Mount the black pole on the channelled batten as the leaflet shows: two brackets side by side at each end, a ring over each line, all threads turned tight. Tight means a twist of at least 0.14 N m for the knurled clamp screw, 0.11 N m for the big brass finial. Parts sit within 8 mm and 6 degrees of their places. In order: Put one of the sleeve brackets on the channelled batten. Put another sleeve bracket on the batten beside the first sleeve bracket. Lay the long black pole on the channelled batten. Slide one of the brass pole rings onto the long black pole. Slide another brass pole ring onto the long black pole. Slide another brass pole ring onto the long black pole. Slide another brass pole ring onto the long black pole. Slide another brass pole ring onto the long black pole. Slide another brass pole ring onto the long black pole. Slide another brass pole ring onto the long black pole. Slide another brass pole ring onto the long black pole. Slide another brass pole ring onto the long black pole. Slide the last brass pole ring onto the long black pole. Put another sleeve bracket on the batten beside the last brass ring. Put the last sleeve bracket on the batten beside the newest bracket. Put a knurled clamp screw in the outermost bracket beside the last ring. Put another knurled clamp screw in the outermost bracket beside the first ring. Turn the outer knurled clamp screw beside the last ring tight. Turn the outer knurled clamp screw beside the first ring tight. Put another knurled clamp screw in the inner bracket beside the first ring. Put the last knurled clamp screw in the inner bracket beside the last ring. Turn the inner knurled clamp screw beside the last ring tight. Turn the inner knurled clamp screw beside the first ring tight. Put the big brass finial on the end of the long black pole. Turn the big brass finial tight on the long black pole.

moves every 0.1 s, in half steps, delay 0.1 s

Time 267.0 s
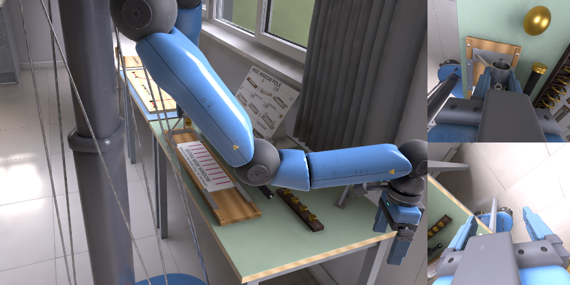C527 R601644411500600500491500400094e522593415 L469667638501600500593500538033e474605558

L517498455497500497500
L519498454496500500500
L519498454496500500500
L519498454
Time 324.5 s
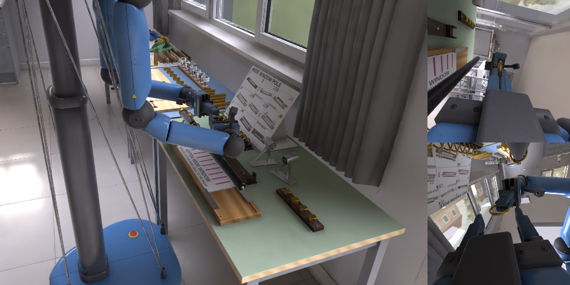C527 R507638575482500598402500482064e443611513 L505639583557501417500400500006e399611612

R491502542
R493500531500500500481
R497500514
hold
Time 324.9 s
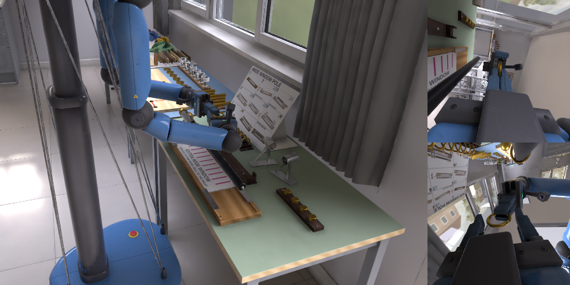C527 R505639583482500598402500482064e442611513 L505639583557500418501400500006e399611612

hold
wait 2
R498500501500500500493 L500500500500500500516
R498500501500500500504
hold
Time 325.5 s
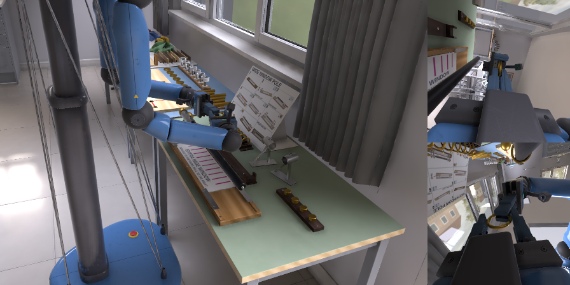C527 R505639583482500598402500482050e442611513 L505639583556500417501400500006e399611612

hold
hold
hold
hold
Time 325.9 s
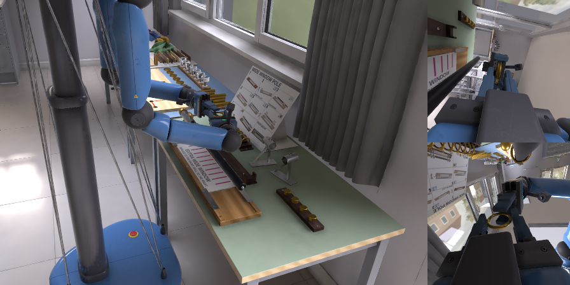C527 R505639584482500598402500482050e442611513 L505639583556501417501400500022e399611612

hold
R505498485 L494500513502500499500
R514498458499500498500 L483502534504500500500
R531500430494502496500 L483510551512500504500
R551502410488504492500 L494520558523500510500
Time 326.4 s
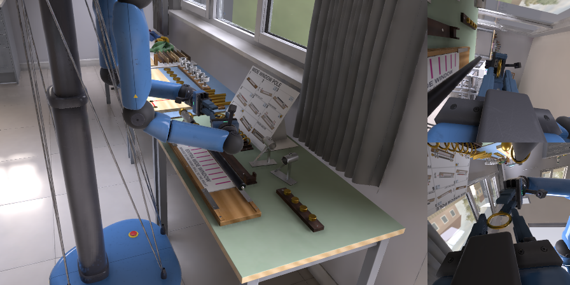C527 R509639575483502598402501483050e444611513 L502640589556505418501400495022e398611611

R564504400480506486500 L508528572535500514500
R569510396469506482500 L516538590548500520500
R569516394460506479500 L519544604556500523500
R565520391453506478500 L519548611559500524500
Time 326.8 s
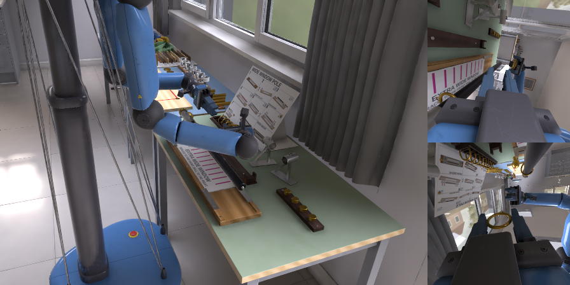C527 R523641553489524596402510486050e453611512 L505648608553539425515408463022e405611614

R564524387448506477500 L519546615561500524500
R560528384442504477500 L517544616561500524500
R557532381437504475500 L516542618561500526500
R556536378434502474500 L516542620561500526500
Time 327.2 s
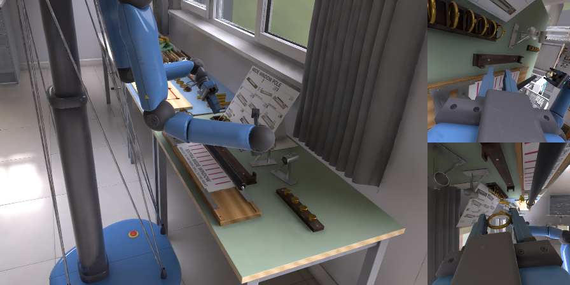C527 R536647528500562578404521483050e461610508 L508657634542576451529437428022e415610620

R549538376430502474500 L516540618561500524500
R539542378428502474500 L516538614560500522500
R520544390434500478500 L512532605555500521500
R498544411442498484500 L511524590546500519500
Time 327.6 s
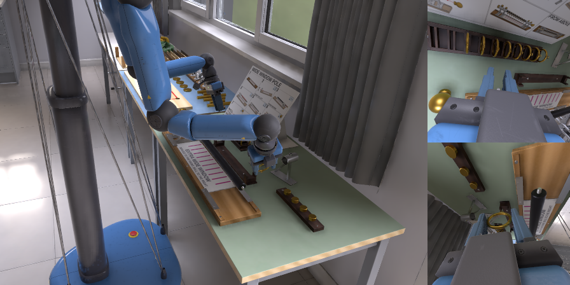C527 R544656503514591540408527471050e461610507 L511666658527595488537478410022e425608626

R473548435451498489500 L510516569535500514500
R449550457463498493500 L507512547525500510500
R441546476475498497500 L504508526515500505500
R447534490485500499500 L502502510507500502500
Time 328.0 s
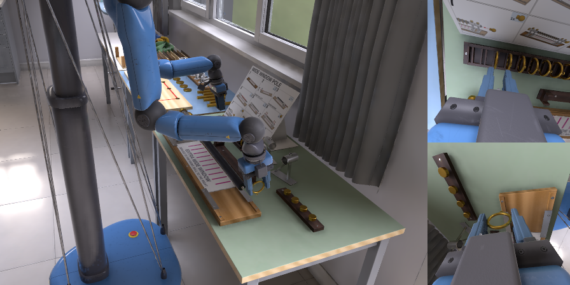C527 R535667492519597513410523463050e449611512 L513669670520598507538499407022e431606628

R465522498492500501500
hold
R498502501
R500500500
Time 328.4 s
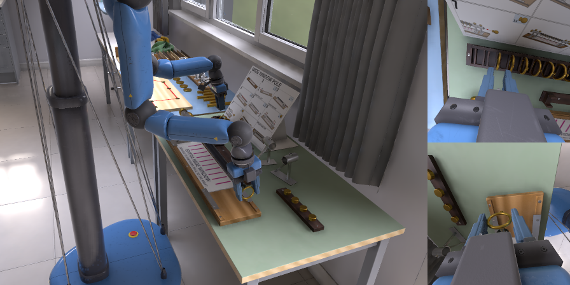C527 R531670492519598510410521462050e445611513 L513669670519598508538500407022e431606628

hold
R495500508
R488498524
R482498537502502499500
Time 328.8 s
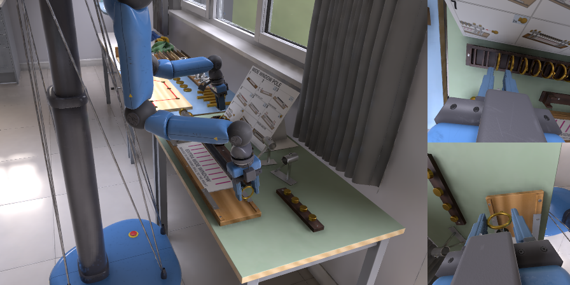C527 R529670494518598510410521462050e443611514 L513669670519598508538500407022e431606628

R481498544
R475498557
R471498574
R465498586
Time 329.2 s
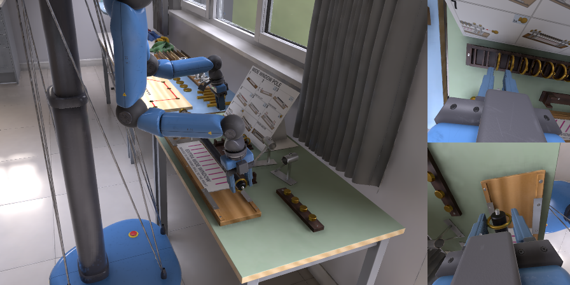C527 R524669507519598510410521463050e434611515 L513669670519598508538500407022e431606628

R459496599
R456496607
R456496607
R456498607
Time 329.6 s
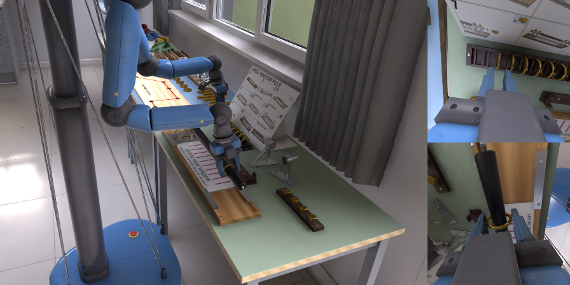C527 R515669529519598509410521463050e425609510 L512669670519598508538500407022e431606628

R454498610
R456496609
R456496609
R455498612
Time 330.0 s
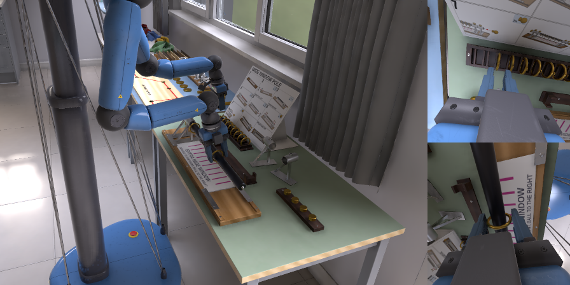C527 R505668553519598510410521463050e428609502 L513669670519598508538500407022e431606628

R455498612
R456496609 L501510502
R454496610 L504528505
R456496609 L506542504
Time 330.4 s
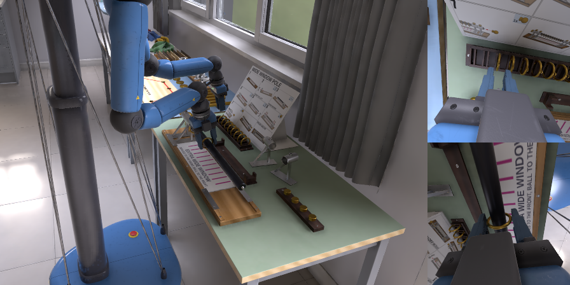C527 R495668576519598510410522463050e438611505 L513672670519598508538500407022e431606628

R460496603 L508546503
R467496586 L508540503
R474498561 L508534503
R484498536 L505524502
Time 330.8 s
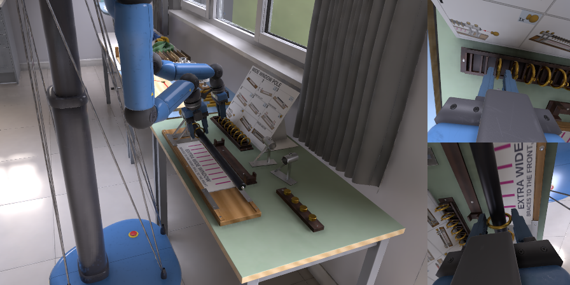C527 R487667595519598510410521463050e445611515 L515681671519598508538500407022e435604630

R495498515 L502510499
hold
hold
hold
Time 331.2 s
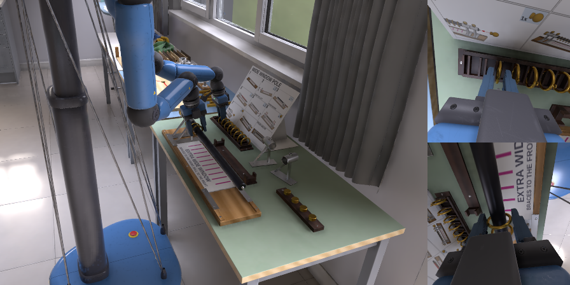C527 R486667597519598510410521463050e446611516 L515682671520598508538500407022e435604630

R501504502501498502500
R499506503499496503500
R498506501
R500504500500500500514 L500498500500498500478
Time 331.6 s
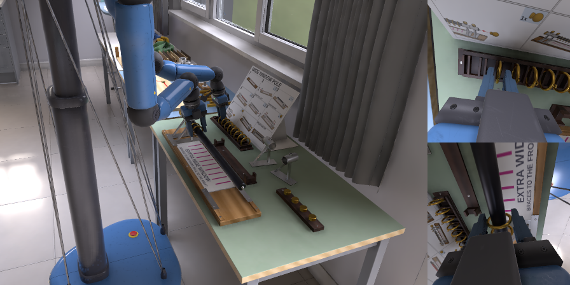C527 R486668597518598510410520461050e446611517 L515682671519598508538500407022e435604630

hold
L500500500500500500500
hold
hold
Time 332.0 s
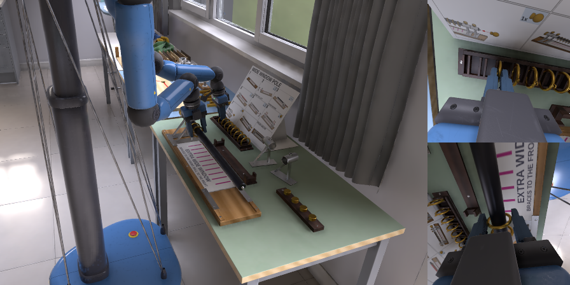C527 R487668597518598510410520462064e446611517 L515682671519598508538500408006e435604630

hold
R500496500 L497496499
R501472497503500501500 L495474498
R504448494507500502500 L489450494
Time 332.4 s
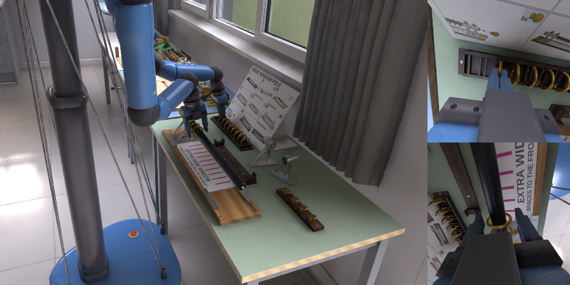C527 R487666597517598511410520462064e446611517 L514680671519598508538500408005e434604630

R508444488519500505500 L479426485497500499500
R516448481532502511500 L473414474494500496500
R525450471548502518500 L472412455484500491500
R531452464561502524500 L472416434473500487500
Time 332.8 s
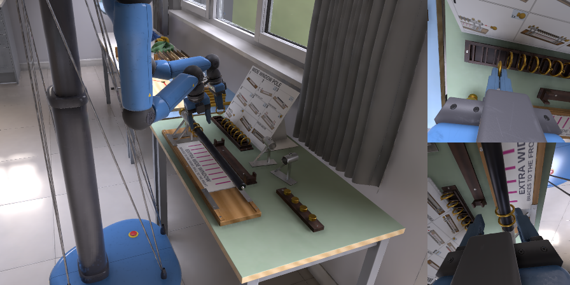C527 R490654593509594534408520467064e440611508 L509663665523597502538493408005e426608625

R533458464566502526500 L480432420463500482500
R534462465566502526500 L487448411456500481500
R535468467566502526500 L493458398446498478500
R536470467569500529500 L497464386439500474500
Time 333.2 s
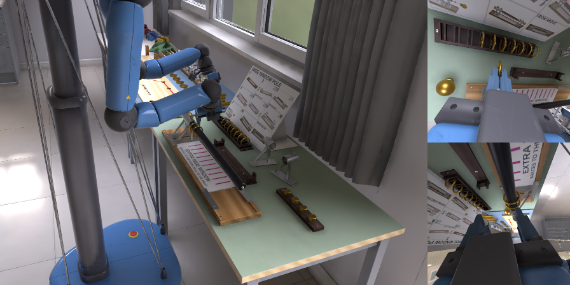C527 R497646585493566574404515478064e430610506 L506650645537589473536460416005e416610621

R536472465569500529500 L499468380435500471500
R535474463568500527500 L499470376433500472500
R529478465558500523500 L501472375433502472500
R525482471548498518500 L502476377436502473500
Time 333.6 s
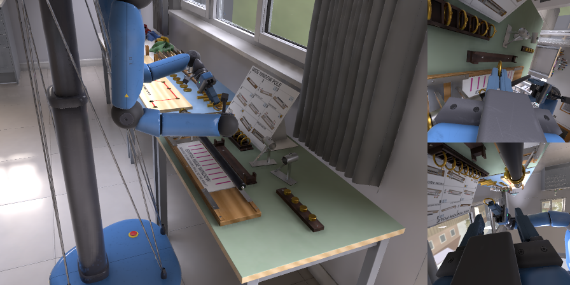C527 R505640577484521596402504482064e437611513 L506644619552558437522420445005e406611615

R518488480535498514500 L500480382439502474500
R512492487523498510500 L499482387442502477500
R506494493511498506500 L496486396448502482500
R502498499503500501500 L495488410457502484500
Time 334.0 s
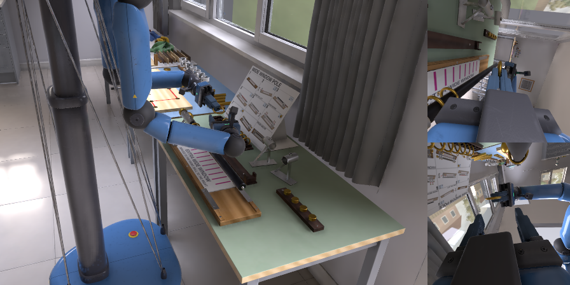C527 R508639573481500598402500481064e444611513 L506640594557518420507402483005e400611612

L497492431470502488500
R498500501500500500500 L498496451480502493500
L499498475488500496500
L499500492
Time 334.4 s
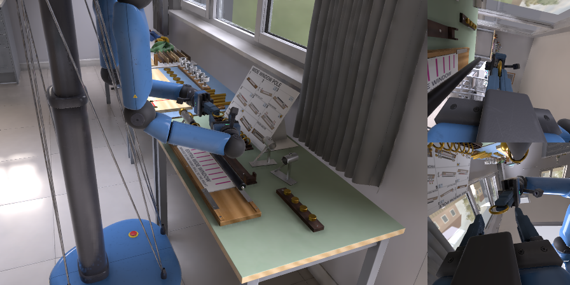C527 R508639574482500598402500482064e444611513 L505638583557500418500400499005e399611612

hold
L500500500
hold
R496498517
R491500538
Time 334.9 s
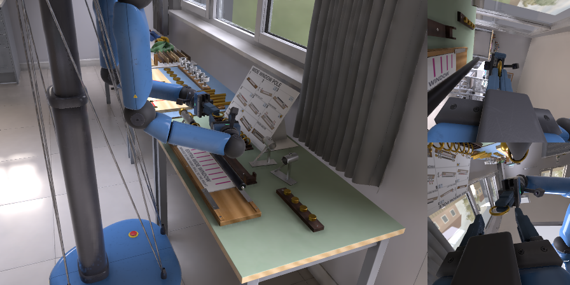C527 R508639574482500598402500482064e443611513 L505639583557500418500400500005e399611612

R489500545
R490500540500500500481
R493500526
R497500510
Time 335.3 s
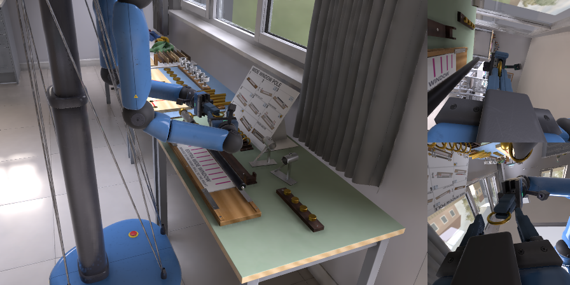C527 R506639583481500598402500481064e442611513 L505639583557500418500400500005e399611612

hold
hold
hold
R500500500500500500493 L500500500500500500516
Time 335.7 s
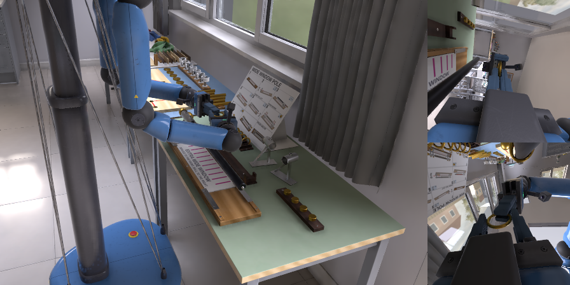C527 R506639583482500598402500482050e442611513 L505639583557500418500400500005e399611612

R500500500500500500504
hold
hold
hold
hold
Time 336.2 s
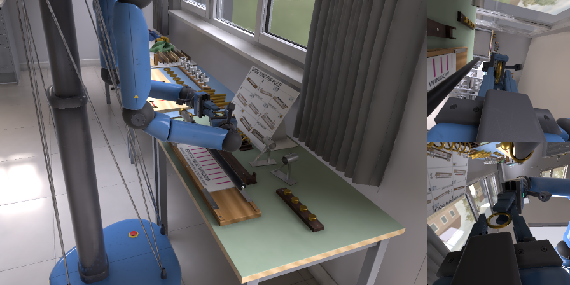C527 R506639583482500598402500482050e442611513 L505639583557500418500400500021e399611612

R499498498 L499500503
R505500481497500499500 L490502519503500501500
R513500456495500498500 L482504541507500502500
R532502432489502494500 L489514556517500506500
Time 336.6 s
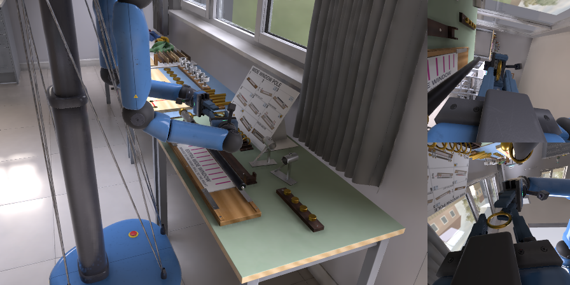C527 R507639579482502598402500482050e443611513 L503639588557503418500400497021e398611611

R549504415479502489500 L503526563531502514500
R560506406469504486500 L518538581548502520500
R563508403464504484500 L526550601561500526500
R563510403459504482500 L528554616568498527500
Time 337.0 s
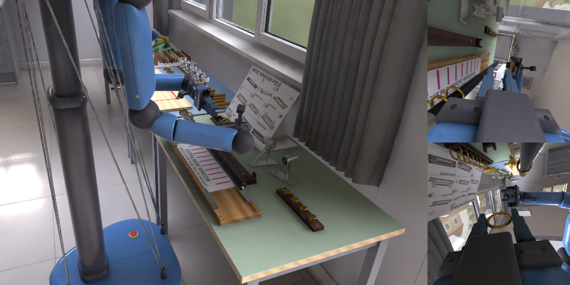C527 R519640559486523596402506484050e449611513 L506647605554537424514407465021e404611614

R562512401456504481500 L526554623571500528500
R559514398453502479500 L525554625572500530500
R558516394449502479500 L525552625572500530500
R556518390446502478500 L524548624571500528500
